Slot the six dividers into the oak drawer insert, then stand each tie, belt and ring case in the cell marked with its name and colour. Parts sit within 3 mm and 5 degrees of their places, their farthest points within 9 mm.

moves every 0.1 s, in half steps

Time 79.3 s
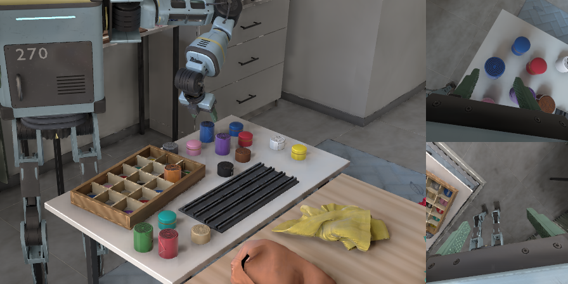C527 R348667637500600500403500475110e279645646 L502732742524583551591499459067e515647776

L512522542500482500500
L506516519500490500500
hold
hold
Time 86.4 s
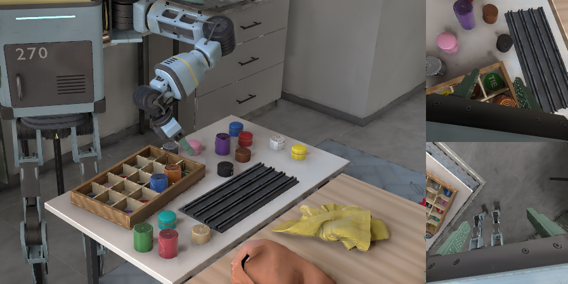C527 R348667637500600500403500475110e279644646 L489729682552583522540499408067e509651717

L560504591502482499500
L560504591502482499500
L558504590500482500500
L558504590500482500500
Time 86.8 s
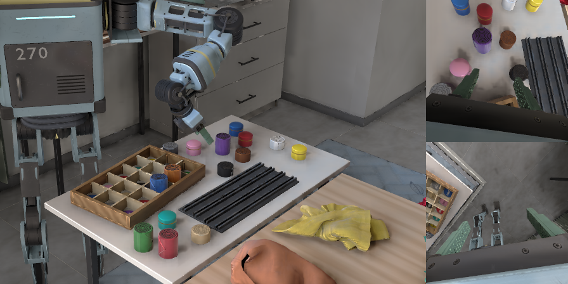C527 R348667637500600500403500475110e279644646 L502730702549583529552499415067e517651740

L560506588500482500500
L560508588502482499500
L556510587502484499500
L542516567500486500500
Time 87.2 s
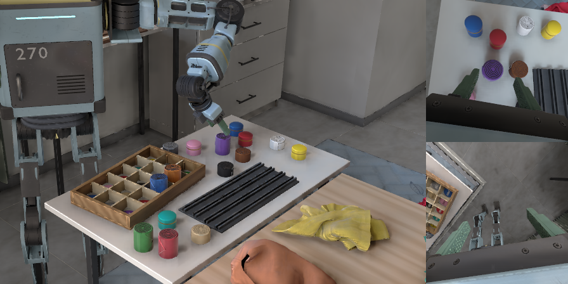C527 R348667637500600500403500475110e279644646 L515732721545582535563499422067e517650763

L527520540500490500500
L512516516
L503506503
hold
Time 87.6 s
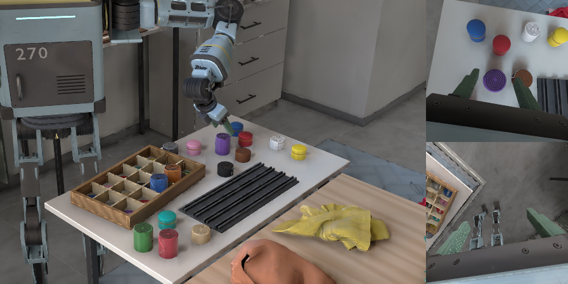C527 R348667637500600500403500475110e279644646 L517734725543582536565499424067e517650767

hold
L501508502
L501522502
L501546502
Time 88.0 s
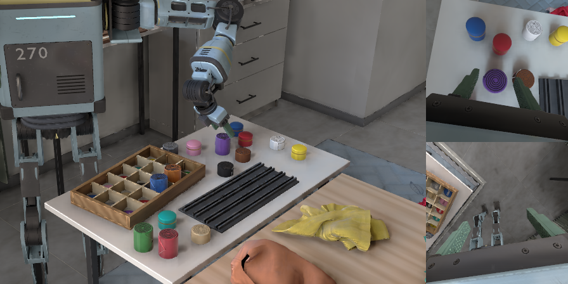C527 R348667637500600500403500475110e279644646 L517738725544582536565499424067e517650766

L500560500
L500548500
L502526499
L500510500
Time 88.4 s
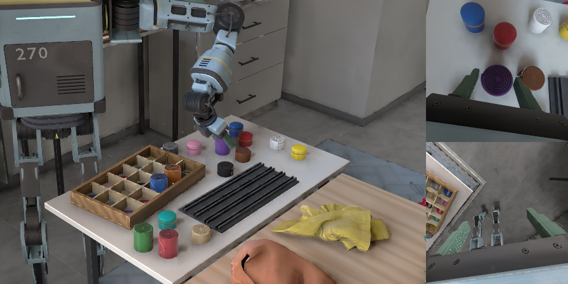C527 R348667637500600500403500475110e279644646 L517747725543582536565499424067e517653760

hold
hold
L500500500500498500474
hold
L500500500500500500500
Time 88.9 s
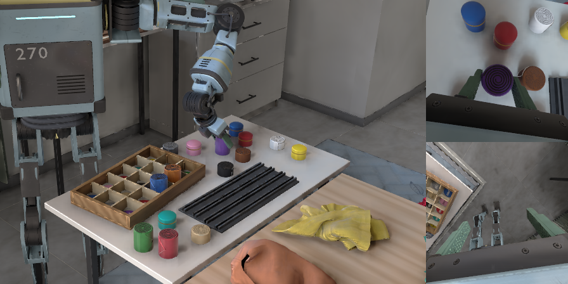C527 R348667637500600500403500475110e279644646 L517747725543582537566499425049e517653760

hold
hold
hold
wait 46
L500478500500502500497
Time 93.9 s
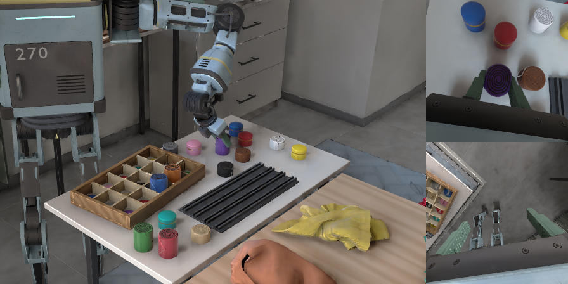C527 R348667637500600500403500475110e279644646 L517747725543582537566499424041e517653760

L497452497500502500496
L487430479500506500500
L475422461500510500500
L462432440500512500500
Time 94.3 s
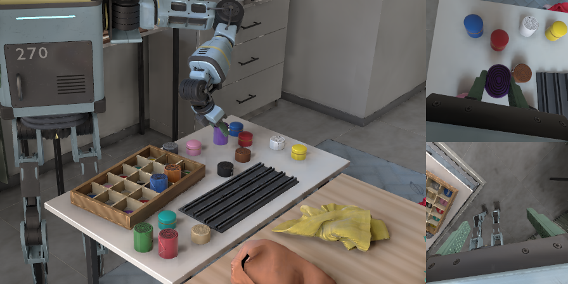C527 R348667637500600500403500475110e279644646 L514733721545583534562499422038e517650764

L452454425502512499500
L444472416502512499500e502498401
L443484412500512500500
L443492412500512500500
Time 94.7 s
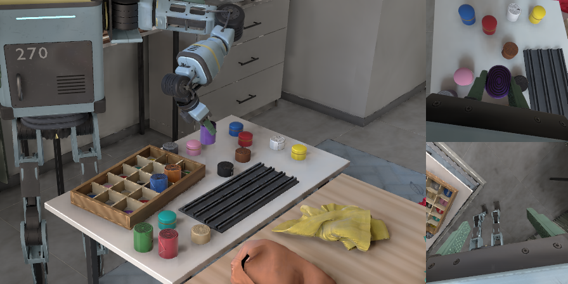C527 R348667637500600500403500475110e279644646 L503726703548582530554499416038e517650745

L441500413500512500500
L441500413500512500500
L440500412501512502500
L443500412500510500500e459502403
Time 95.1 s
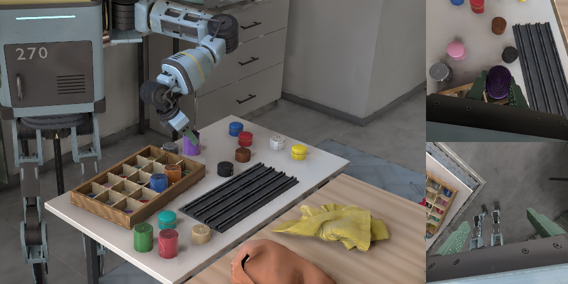C527 R348667637500600500403500475110e279644646 L490725684551582526546500411038e511652722

L444500413500510500500e454500410
L442500410498512501500e448504415
L440500412498512501500e445506421
L441500413500512500500e442506426
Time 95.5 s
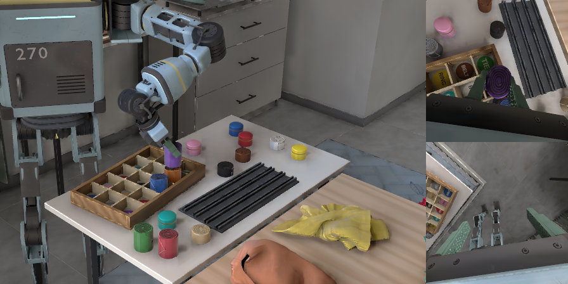C527 R348667637500600500403500475110e279644646 L477725664552582522539500408038e500653702

L443500412500512500500e436506431
L441500413498514501500e433504437
L441500413498514501500
L443502415499512498500
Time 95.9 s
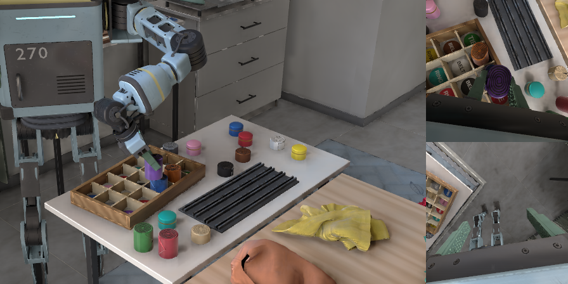C527 R348667637500600500403500475110e279644646 L464725645554582517530500405038e485654688

L442502410499512498500
L443510412498512501500
L447518419498512501500
L464530446499510498500
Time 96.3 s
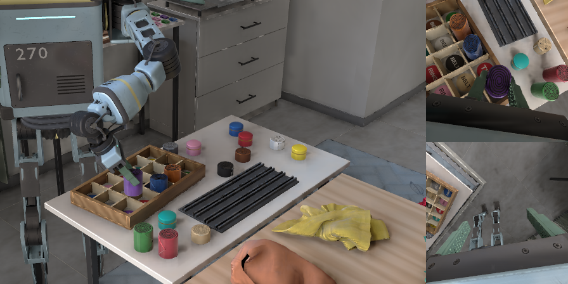C527 R348667637500600500403500475110e279644646 L451727626555582512522500402038e466658677

L484534472499506498500
L497524490
hold
hold
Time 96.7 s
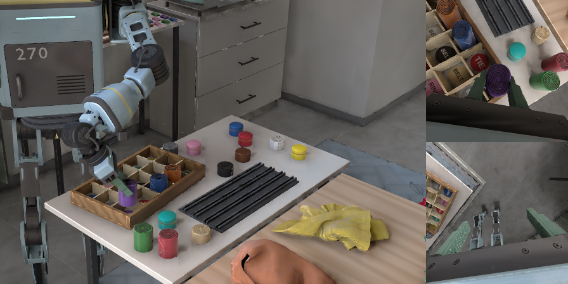C527 R348667637500600500403500475110e279644646 L449732622556582511519500402038e460661676

hold
L498520501498502501500
L498538501
L500544503
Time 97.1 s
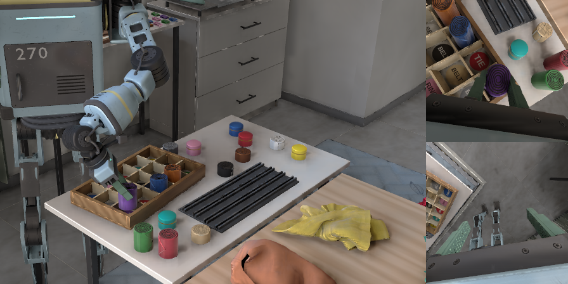C527 R348667637500600500403500475110e279645646 L449736623556583510518499402038e460663676

L500540500
L500532500e486512499
L500520500
L500510500
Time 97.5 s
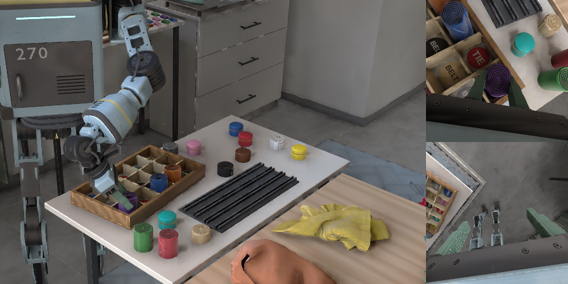C527 R348667637500600500403500475110e279644646 L449743622556583510518499402038e457666676

L500508500500500500516
L500502500
hold
hold
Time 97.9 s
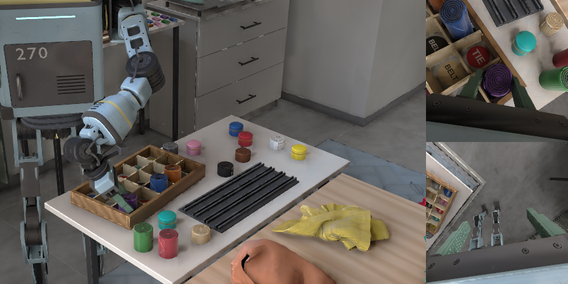C527 R348667637500600500403500475110e279644646 L449744623556583510518499402054e457667676

hold
hold
L500480500
L500460500
L502440499501502502500
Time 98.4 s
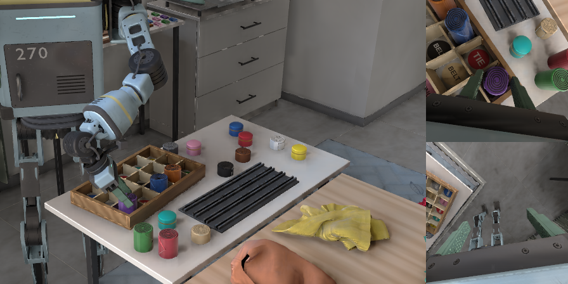C527 R348667637500600500403500475110e279644646 L449738623556583509518499402054e459665676

L502432496503506500514
L508448482502518499500
L512474468500530500500
L517490462500534500500
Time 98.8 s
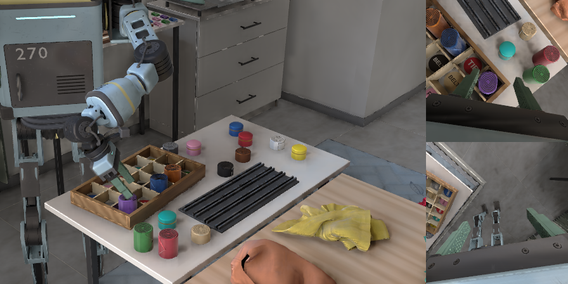C527 R348667637500600500403500475110e279644646 L451729618556583501502500400068e463658676

L519496457499534498500
L519500455500536500500
L518502456500536500500e508490501
L518504456500536500500e510490502
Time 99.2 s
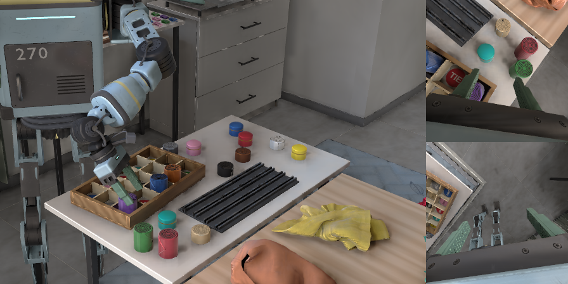C527 R348667637500600500403500475110e279645646 L455729608555582485475500403068e464656676

L516504457500536500500e511496504
L518502456498536501500e512496505
L518504456498536501500
L516506457499536498500
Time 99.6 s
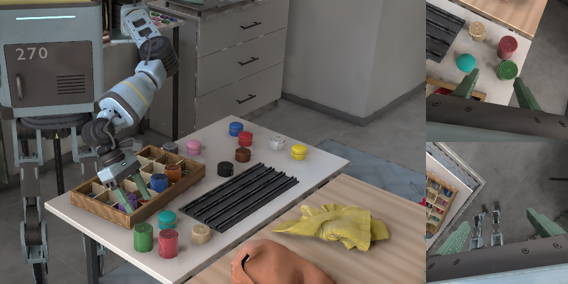C527 R348667637500600500403500475110e279644646 L459729598549582471449499414068e467655677

L515510459499536498500
L515510459498536501500
L514514461498534501500
L509516474500526500500
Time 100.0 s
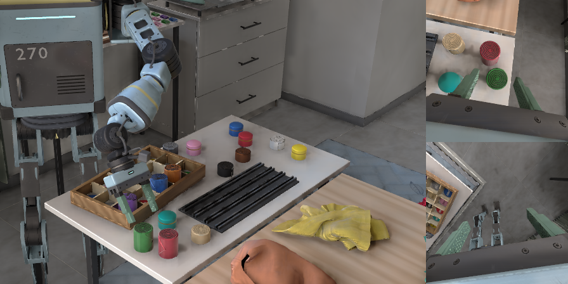C527 R348667637500600500403500475110e279644646 L462732590540582459429499430068e468657678

L501516486500520500500
L499508493
hold
hold
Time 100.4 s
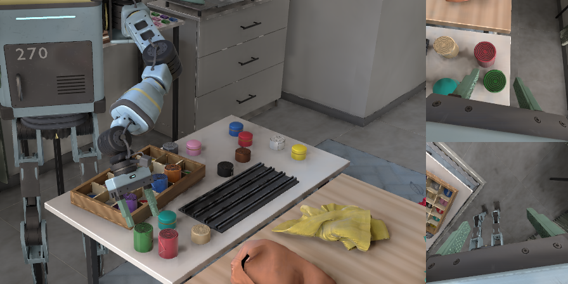C527 R348667637500600500403500475110e279644646 L462734589537582456424499435068e469659679

L500510500
L500524500
L500548500
L500562500
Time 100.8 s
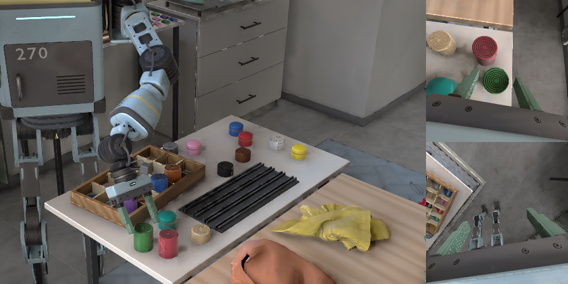C527 R348667637500600500403500475110e279644646 L462741588537582456424499434068e467663678

L501550502
L500524500
L500508500
L498504501
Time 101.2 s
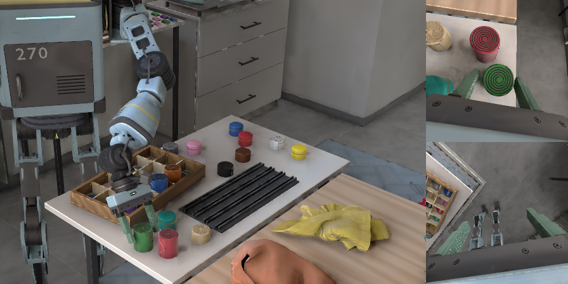C527 R348667637500600500403500475110e279644646 L462747589537582456424499434068e464668678

hold
L500500500500500500474
L500500500
hold
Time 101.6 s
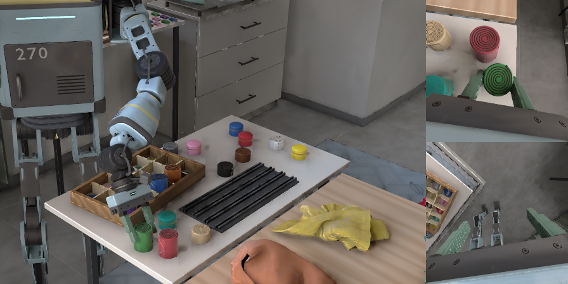C527 R348667637500600500403500475110e279644646 L462747589537582456424499434043e464668678

hold
L500500500500500500497
hold
hold
hold
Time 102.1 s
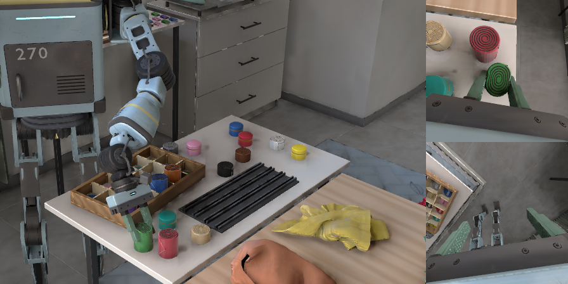C527 R348667637500600500403500475110e279645646 L462747589537582456424499434039e464668678

L500478500500502500500
L502456506500504500500e531462502
L509444526500508500500e560444515
L514444554501510502500
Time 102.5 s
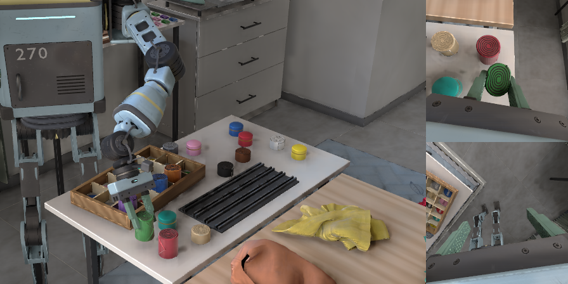C527 R348667637500600500403500475110e279644646 L463737593535582454422499438039e471660680

L521452574501512502500
L526464588500514500500
L527478596500516500500
L527482593500516500500
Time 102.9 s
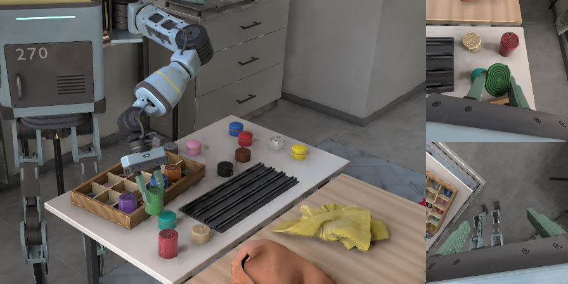C527 R348667637500600500403500475110e279645646 L468730612530582450415499447039e491651692

L527484596500514500500
L528484597502514499500e565476579
L527484596503516500500e558478582
L527484596501516502500e555484592
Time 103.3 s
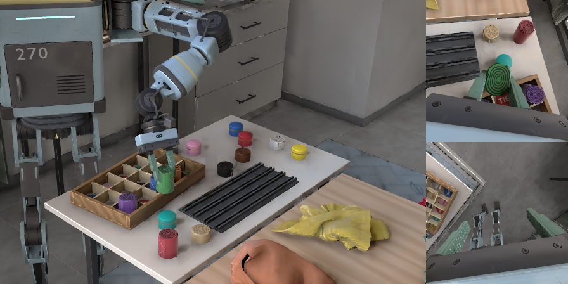C527 R348667637500600500403500475110e279644646 L474726633524582447410499457039e506646710

L527486596500514500500
L527486596500514500500
L525484594500514500500e539508619
L527484596500516500500e530514630
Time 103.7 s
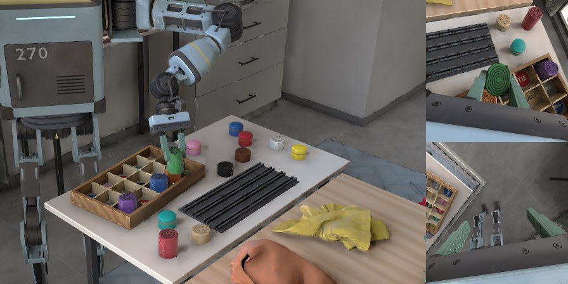C527 R348667637500600500403500475110e279645646 L480723654518581445405499467039e516646734

L527488596500516500500
L525492594500514500500
L525514587500514500500
L521542574502514499500
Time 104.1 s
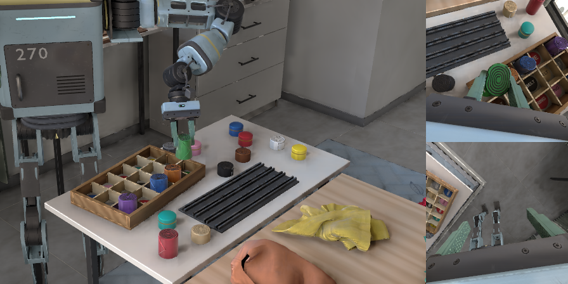C527 R348667637500600500403500475110e279645646 L486724674512581443402500478039e517649763

L513552546502510499500
L506550516
L500532500
hold
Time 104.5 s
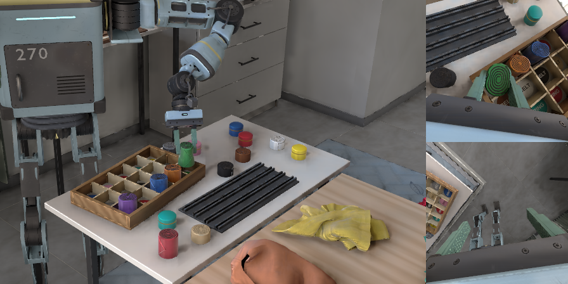C527 R348667637500600500403500475110e279645646 L487732678511581443402500482039e517650767

hold
hold
hold
L502516499
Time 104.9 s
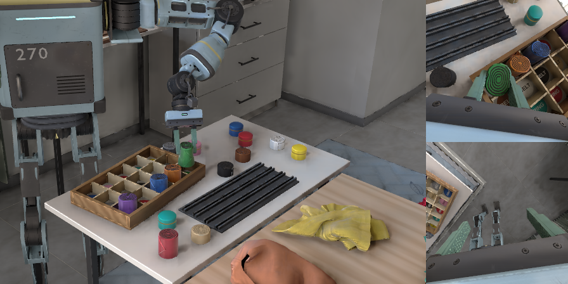C527 R348667637500600500403500475110e279645646 L487733678511581443402500481039e517650766

L502534499
L502542499
L501542502501500502500e500514479
L498532501
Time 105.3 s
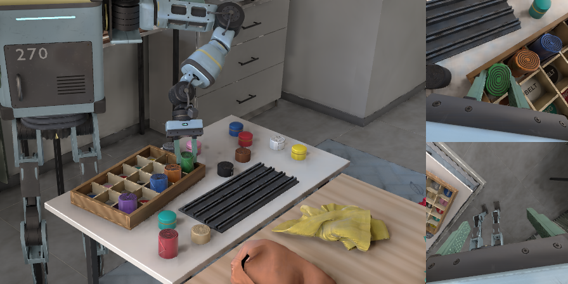C527 R348667637500600500403500475110e279645646 L487742678510582443402499481039e517652761

L498520501
L502510499
L500506500500500500514
hold
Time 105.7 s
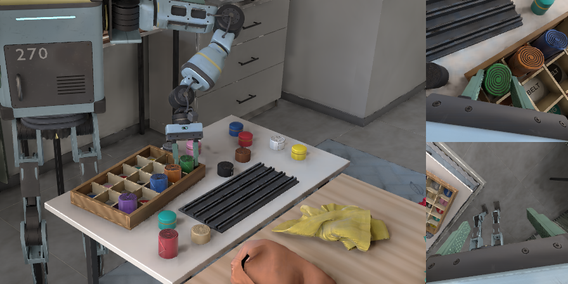C527 R348667637500600500403500475110e279645646 L487744677510582443402499481053e517653760

hold
hold
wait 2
L500480500
L500458500
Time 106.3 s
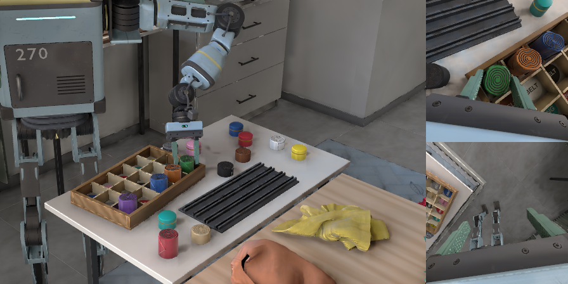C527 R348667637500600500403500475110e279645646 L487741677510582443402499481053e517653761

L502438499
L499428490500500500514
L495446454
L492474417
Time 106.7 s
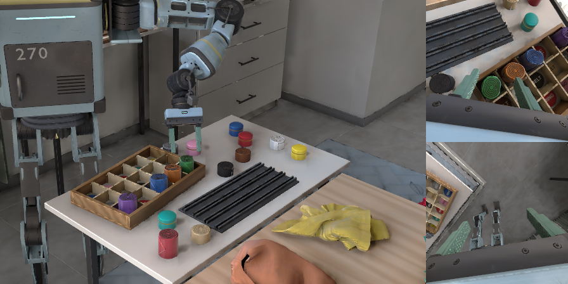C527 R348667638500600500403500475110e279645646 L486728671510582443402499482067e517650764

L491492397
L491500394e497498389
L491502397e490498393
L491500397e483500401
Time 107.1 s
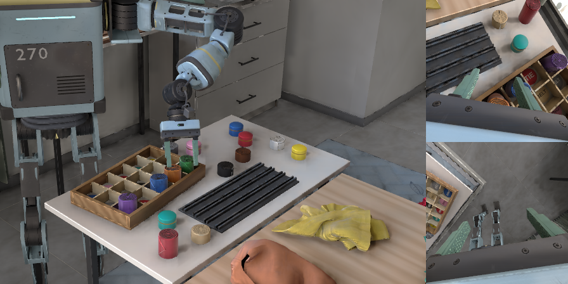C527 R348667637500600500403500475110e279645646 L484728648510582443402499481067e517650741

L489504398e477502406
L490504396e472502406
L489504398
L489502398
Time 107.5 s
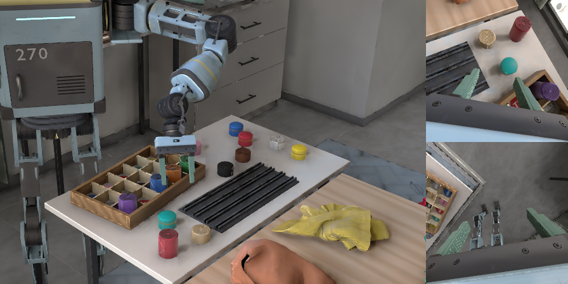C527 R348667637500600500403500475110e279645646 L482729625510582444402499482067e511651720

L491500397
L491504400
L489504398
L491504397
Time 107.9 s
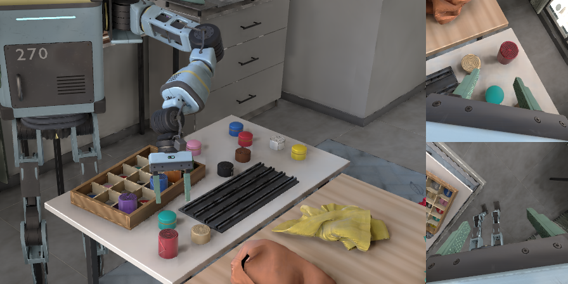C527 R348667637500600500403500475110e279645646 L479729602510582443402499482067e500653702

L492506402
L493508409
L493514427
L497524453499500498500
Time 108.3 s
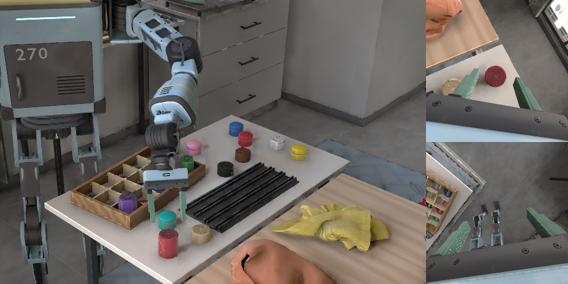C527 R348667637500600500403500475110e279645646 L477732584510582444402499482067e484659687

L502518477
hold
L503500500
hold
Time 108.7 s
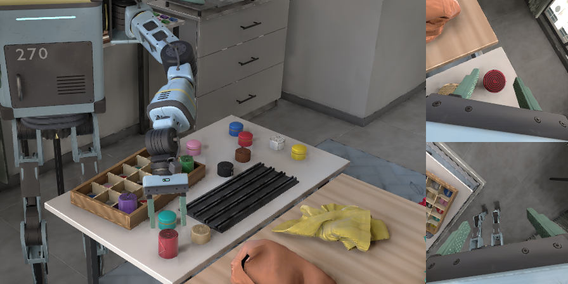C527 R348667637500600500403500475110e279645646 L478733582510582443402499481067e480661685

L500502500
L500508500
L501520502
L501542502
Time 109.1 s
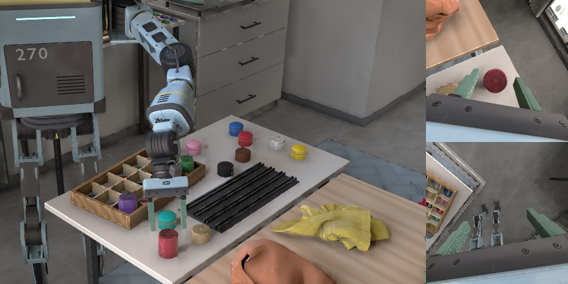C527 R348667637500600500403500475110e279645646 L478737582510582443402499481067e480663685

L500562500e468536490
L499556498
L500528497
L500512500
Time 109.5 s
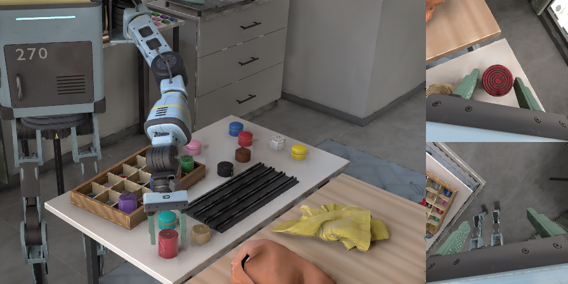C527 R348667637500600500403500475110e279645646 L478746582510582443402499481067e474669684

hold
hold
L501500502500500500474
hold
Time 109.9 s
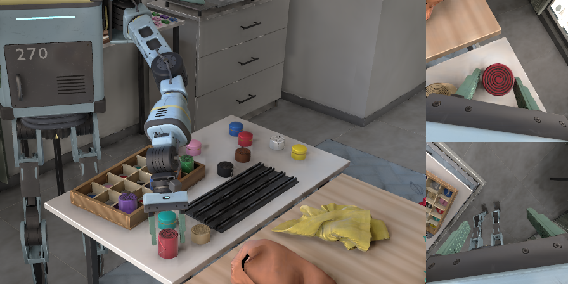C527 R348667637500600500403500475110e279645646 L478747582510582443402499481055e474670684

hold
hold
hold
hold
L500476500
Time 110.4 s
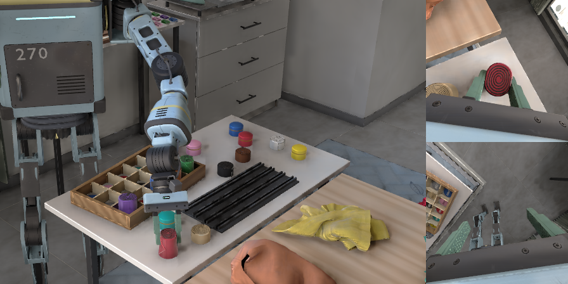C527 R348667637500600500403500475110e279645646 L478746582510582443402499482041e474670684

L497454505
L490444525
L482448547
L478452564
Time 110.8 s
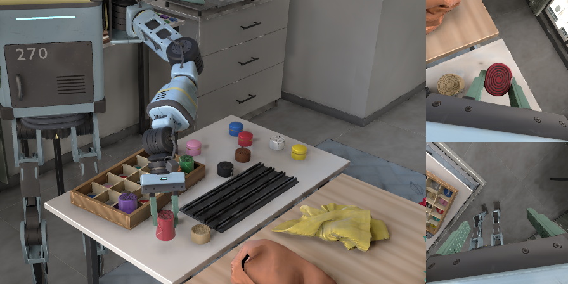C527 R348667637500600500403500475110e279645646 L475734589510581443402499482041e485660688

L470462581
L464472594e559462550
L461474599
L460478600
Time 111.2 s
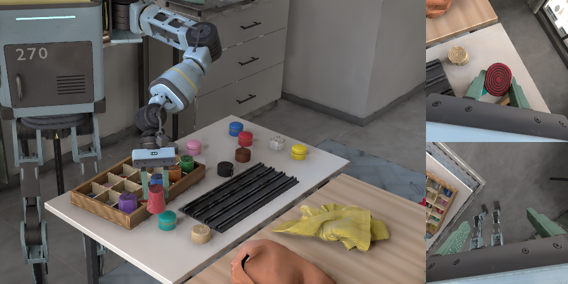C527 R348667637500600500403500475110e279645646 L467728610510581443402499482041e498651699

L461482599
L461488596
L461504596
L468522580
